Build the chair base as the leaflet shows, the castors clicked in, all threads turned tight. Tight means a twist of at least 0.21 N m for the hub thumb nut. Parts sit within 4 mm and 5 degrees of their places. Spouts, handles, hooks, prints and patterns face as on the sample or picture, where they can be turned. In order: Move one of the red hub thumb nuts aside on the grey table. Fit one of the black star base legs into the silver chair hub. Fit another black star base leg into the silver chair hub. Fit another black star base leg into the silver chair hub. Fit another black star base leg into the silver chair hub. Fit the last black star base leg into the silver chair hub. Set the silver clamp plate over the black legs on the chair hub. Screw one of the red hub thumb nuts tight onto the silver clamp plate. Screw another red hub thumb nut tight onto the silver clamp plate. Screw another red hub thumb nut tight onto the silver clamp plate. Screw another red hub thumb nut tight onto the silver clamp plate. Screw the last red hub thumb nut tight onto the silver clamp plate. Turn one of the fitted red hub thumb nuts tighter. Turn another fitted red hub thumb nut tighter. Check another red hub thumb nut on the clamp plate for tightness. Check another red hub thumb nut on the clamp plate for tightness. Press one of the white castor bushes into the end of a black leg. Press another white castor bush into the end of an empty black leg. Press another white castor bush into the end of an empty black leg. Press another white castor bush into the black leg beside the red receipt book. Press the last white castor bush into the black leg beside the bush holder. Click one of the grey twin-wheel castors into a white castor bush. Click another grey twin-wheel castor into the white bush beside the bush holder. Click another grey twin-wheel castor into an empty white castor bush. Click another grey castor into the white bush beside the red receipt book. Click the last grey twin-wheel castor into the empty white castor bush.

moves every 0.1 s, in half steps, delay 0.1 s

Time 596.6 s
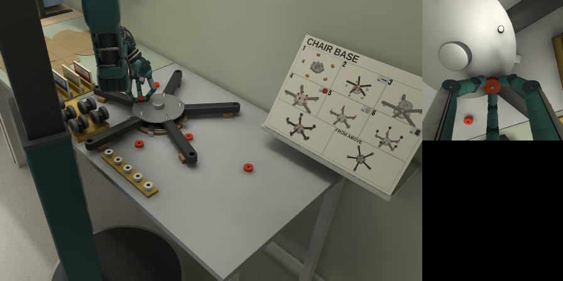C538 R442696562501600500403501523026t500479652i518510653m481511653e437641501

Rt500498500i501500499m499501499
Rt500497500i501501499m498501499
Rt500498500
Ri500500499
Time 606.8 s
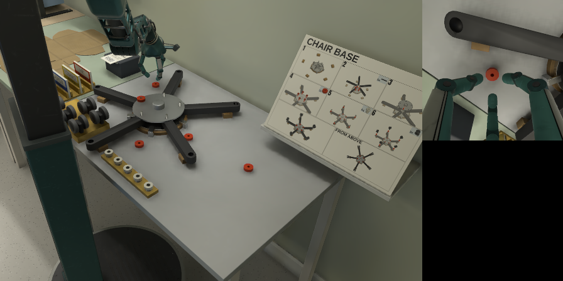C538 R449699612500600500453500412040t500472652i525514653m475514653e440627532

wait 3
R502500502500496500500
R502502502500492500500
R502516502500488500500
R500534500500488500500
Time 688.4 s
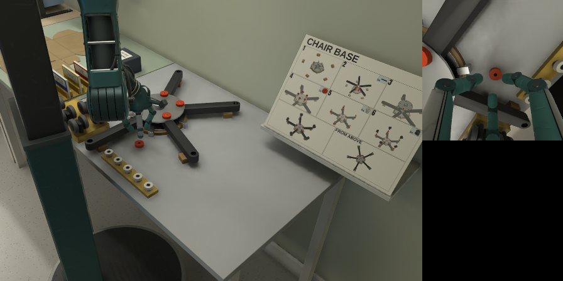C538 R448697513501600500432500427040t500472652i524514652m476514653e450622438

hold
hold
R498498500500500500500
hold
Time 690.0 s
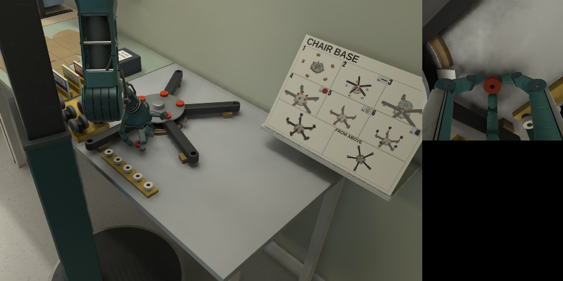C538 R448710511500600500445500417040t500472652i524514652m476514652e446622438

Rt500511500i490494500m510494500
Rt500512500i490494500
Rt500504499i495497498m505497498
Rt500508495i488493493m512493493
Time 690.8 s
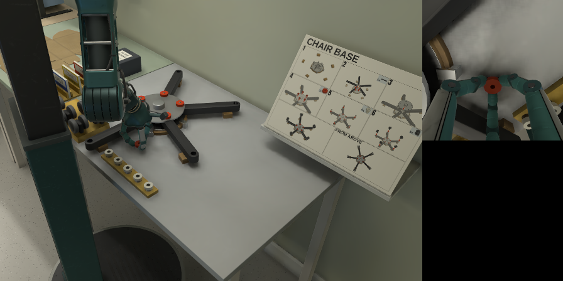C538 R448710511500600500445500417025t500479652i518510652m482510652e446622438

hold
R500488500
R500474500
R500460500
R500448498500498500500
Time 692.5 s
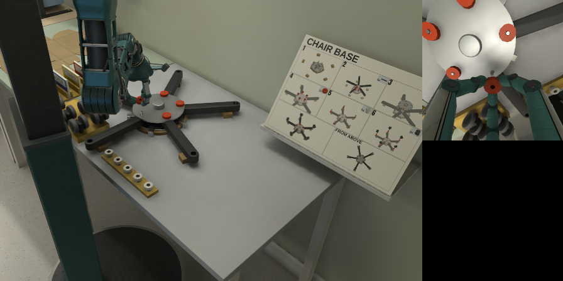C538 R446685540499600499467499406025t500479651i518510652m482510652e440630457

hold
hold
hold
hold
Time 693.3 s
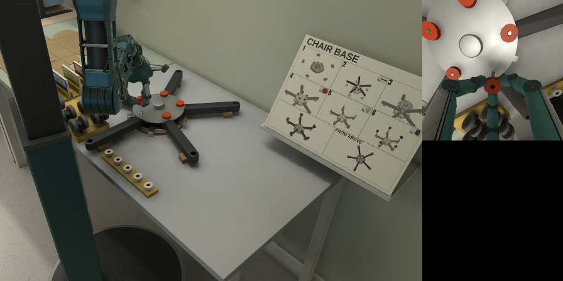C538 R446685540500600500468500405025t500479651i518510652m482510652e440630457

hold
hold
R500512500
R500524502
R500530502
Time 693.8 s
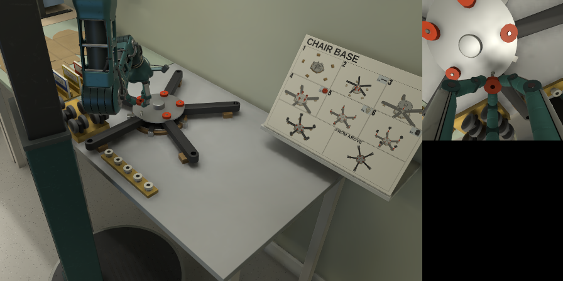C538 R446686540500600500468500405025t500479651i518510652m482510652e440630457

R500530500
R500526500
R500522500
R500518500
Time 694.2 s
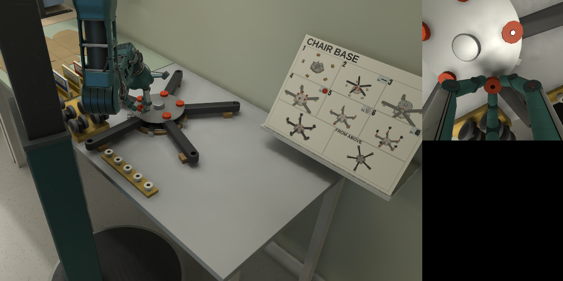C538 R446693540500600500468500405025t500479651i518510652m482510652e440630457

R500516498
R500508500
hold
hold
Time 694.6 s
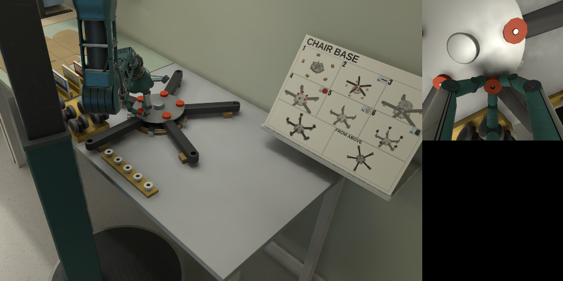C538 R446696540500600500468500405025t500479651i518510652m482510652e440630457

Rt500507497i490494495m509495495
Rt500501500i499500500m501500500
Rt500499500i501500500m499500500
Rt500498500i501501500m499501500
Ri501501500
hold
R505498515
R517494541
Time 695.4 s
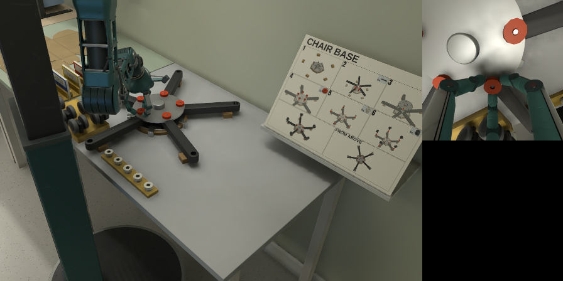C538 R446696540500600500468500405030t500477652i520512652m480512652e440630457

R511494539
R486496501500500498500i498499499m502499499
R462500468
R447500455
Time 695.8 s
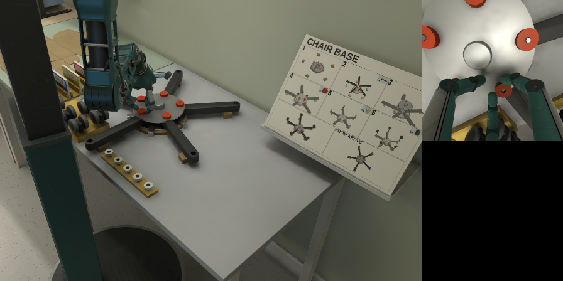C538 R447695545501600500468500405033t500477652i524514653m480512652e440631462

R465500465i493496498
R512500479i493496497
R549502481i498499499
R566504473
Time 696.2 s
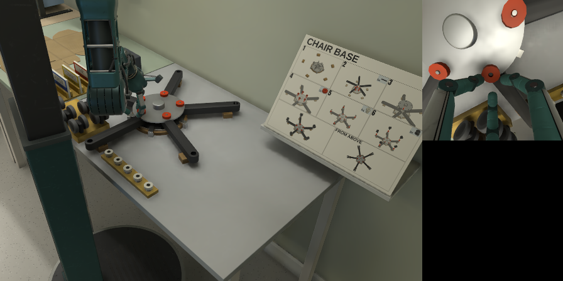C538 R442694538500600501468501405032t500473653i520512652m480512652e443630456

R549504483t500508497
R514500517500502500500t500509497
R493498549t500503499
R489498570t500499500
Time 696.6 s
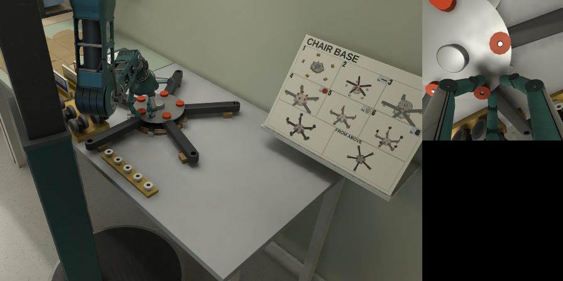C538 R451695536500600500467500405031t500478651i520511651m478513652e438630455

R488500554t500498501m507496498
R477502505m509495497
R462500466m504498499
R446500451m501500500
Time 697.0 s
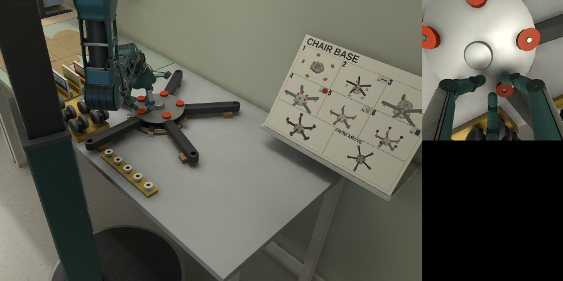C538 R447695545501600500467500405032t500477652i523513652m479512652e440631462

R463500461i493496499
R512500479i493496499
R549502483i498499499
R566504473t500504498
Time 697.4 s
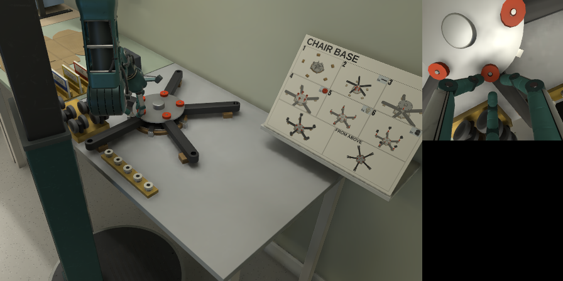C538 R442694538500600501467501405032t500473653i520512652m480511652e443630456

R549504481t500508497i501501500
R518500514t500509497
R494498548t500503499
R488498572t500499500
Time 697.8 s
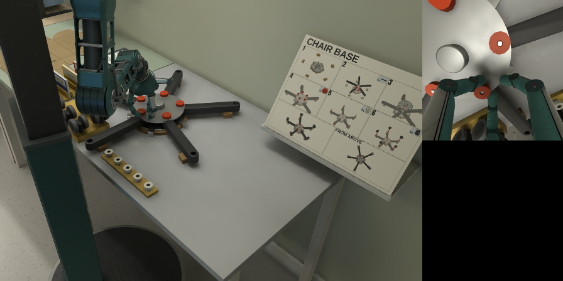C538 R451695536500600500467500406030t500478651i520512651m478513652e438630455

R486500558t500498501
R477502507m509495497
R462502466m504498499
R447500448m501500500
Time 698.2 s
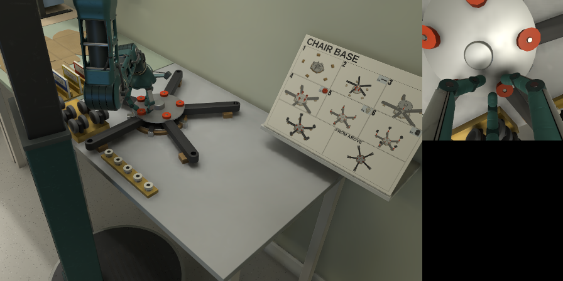C538 R447695546501600500467500405033t500477651i523514652m480512652e440631462

R464500459i492495498
R510500479i492496498
R547502483i498499499
R566504475
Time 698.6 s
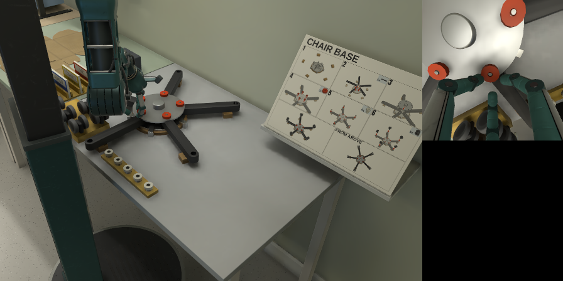C538 R442695538500600501467501405032t500473653i520512652m481511652e443630456

R551504480t500508497i501501500
R517500513t500509497
R494498548t500503499
R490498572t500499500
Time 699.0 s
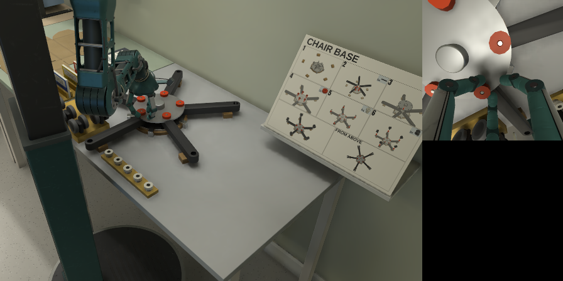C538 R451696536500600500467500406031t500478651i520512651m478513653e438630455

R486500558t500498501m507496498
R477502507m509495497
R462500466m504498498
R448500450m500500499
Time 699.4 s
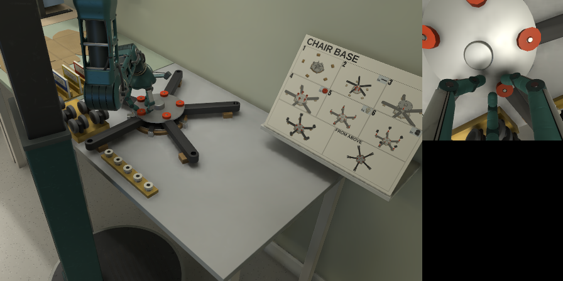C538 R447695546501600500468500405032t500477651i523514652m480512652e440631462

R464500459i492495498m499501500
R511500477i492496498
R547504483i498499500
R566504475t500505498
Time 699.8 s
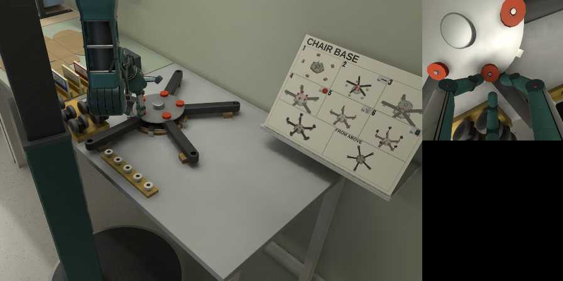C538 R442695538500600502467501405032t500473653i520512651m480511651e443630456

R551504482t500509497
R518500514t500509497
R494498548t500503499
R489498570t500499500
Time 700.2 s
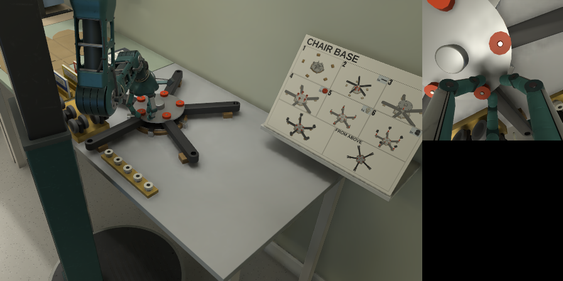C538 R451696536500600500467500406031t500478651i520511652m477513652e438630455

R486500556t500498501m508496498
R475502508m510494498
R462500466m504498499
R447500448m501500500
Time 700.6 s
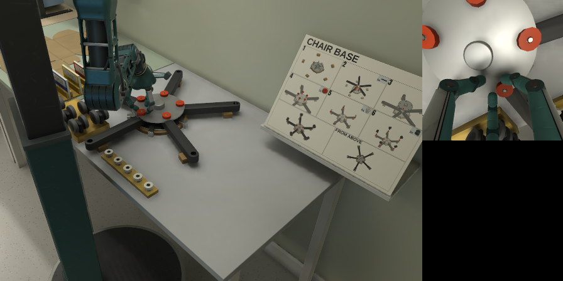C538 R447696546502600500468500405032t500477651i524514653m480512652e440631462

R465500461i492495497m499501500
R510500479i493496497
R538502496i498499499
R539504508
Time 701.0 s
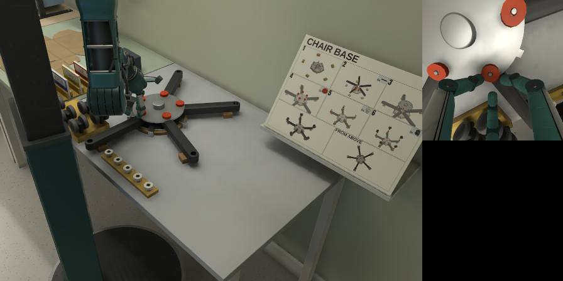C538 R442695538500600501467501405031t500473653i520511651m481511651e443630456

R525502509t500506498i501501501
Rt500505498
hold
R498500500t500503499
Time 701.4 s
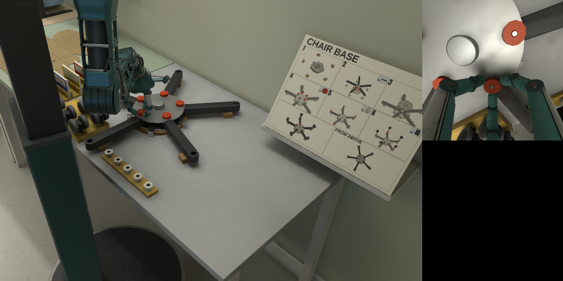C538 R447696540500600500467500406031t500477652i520512652m479512652e440630457

hold
R505500515
R515500540t500502499
R508500535t500499500
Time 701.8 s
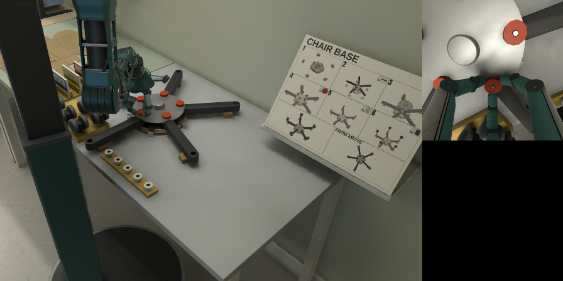C538 R447696541500600500467500406030t500479651i521512652m479512652e440631458

R484500502m504498499
R460500470t500498501m503498499
R448500458i497498499m501499500
R467500464i492496497
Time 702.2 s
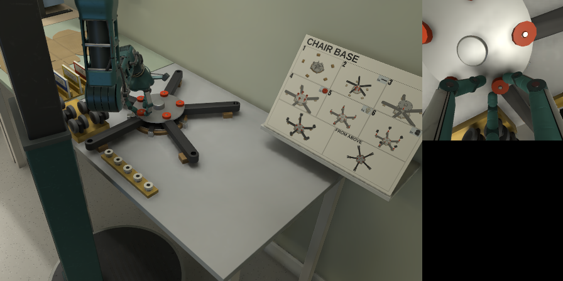C538 R445696542501600500467500406034t500478651i527516654m480512652e441631460

R513500477i492495497
R549502481i498499499
R566504473
R547502483t500509497i501501501
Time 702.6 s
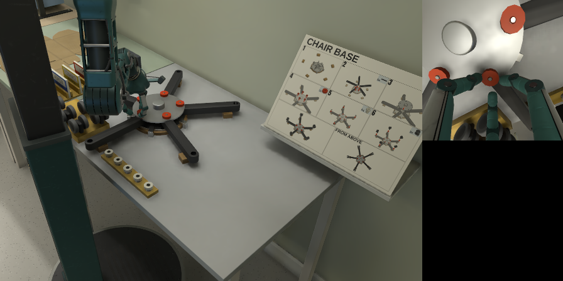C538 R445695538500600501468501405033t500470654i519511651m480511652e441630455

R514500517t500509497m499500500
R493498551t500503499
R489498570t500499500
R488500554m507496498
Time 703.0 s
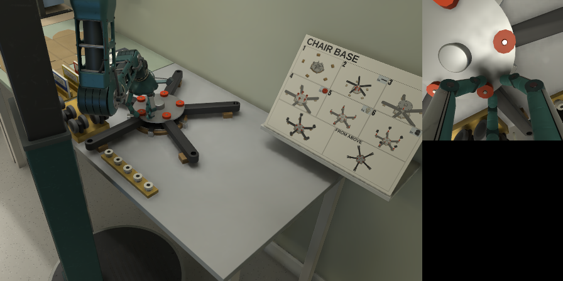C538 R450696538500600500467500405033t500479651i520512652m474515653e438630458

R477502505m509495497
R477500470i501500500m503498499
R491500461i498499499m499500500
R502498471500496502500i495497498
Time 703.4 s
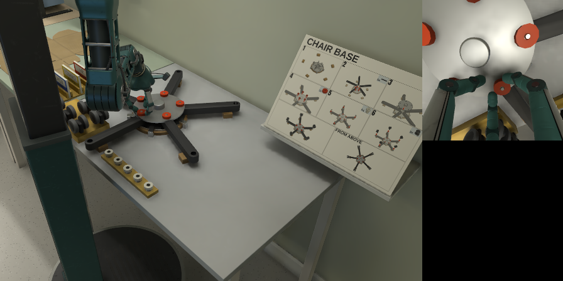C538 R446696543501600500468500405033t500477651i525514653m481511651e441631460

R502500489500488500500
R500502502500486500500
Rt500501500i500500501
Ri501500500
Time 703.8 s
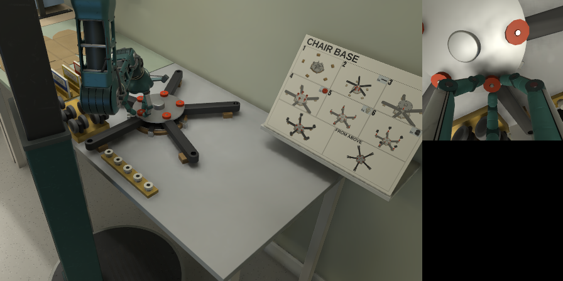C538 R446696540500600500474500404031t500476651i521512652m479512652e440630457

R502498498
Rt500499500
Ri501500500
Rt500498501i497498501m503498501
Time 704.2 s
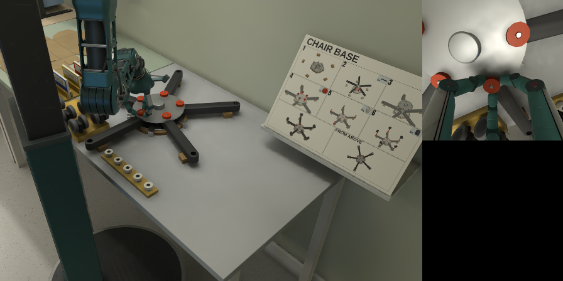C538 R447696539500600500474500403032t500476652i521512652m479512652e439630457

Ri493496501
Ri497498501
Rt500501500i499499499m502499499
Rt500509497i490494494m512493494
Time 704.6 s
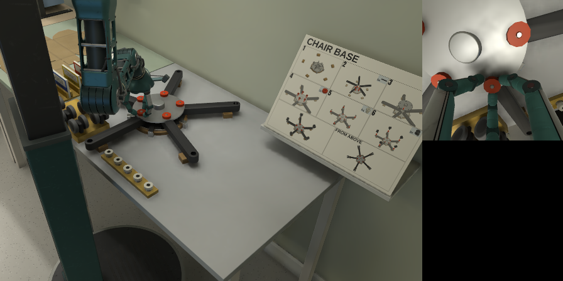C538 R447696540500600500474500403030t500474653i519511653m480511653e439630457

Rt500520491i477486485m525486485
Rt500528484i466480473m535480473
Rt500529483i465480471m536479470
Ri466480472m535480471
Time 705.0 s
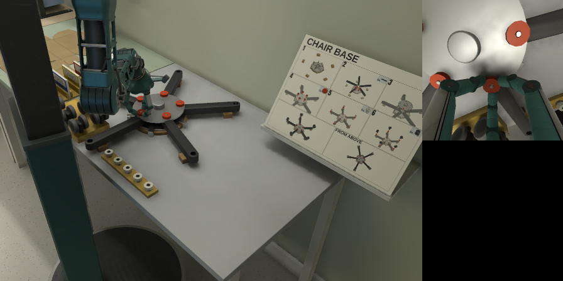C538 R447696539500600500474500403024t500478651i516509651m483510652e439630457

R500498502
R500498502500514500500
R500498500500542500500
R500498502500566500500
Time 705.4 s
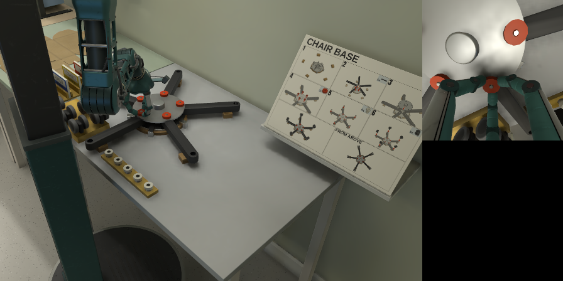C538 R446696539500600500467500406023t500478651i516509651m483510651e440630457

R500498502500578500500
R502498502500586500500
R502498502500594500500
R502498502500596498500
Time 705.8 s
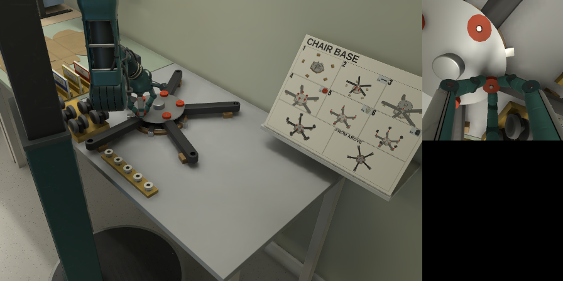C538 R446696539500600500421500439023t500478651i516509651m483510651e443631462

R504498501498596498500
R504498501498590500500
R506498499500582500500
R506498499500574500500
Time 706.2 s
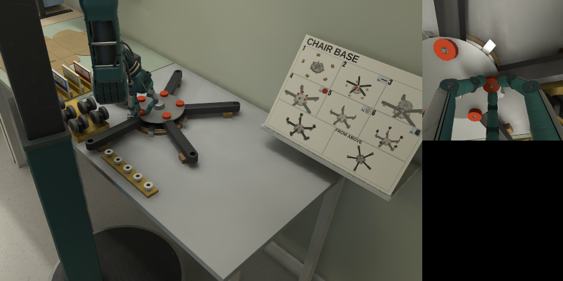C538 R446696540500600501400500499023t500478651i516509651m483510651e442633474

R506498499498566500500
R507498496498548500500
R507498494498526500500
R505498495
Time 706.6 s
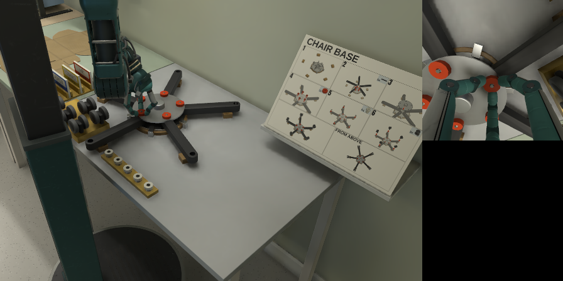C538 R446696540501600501407500536023t500479651i517510651m484510651e440633481

hold
hold
Rt500514493i480488489m519489489
R501500494t500499500i499500500m501500500
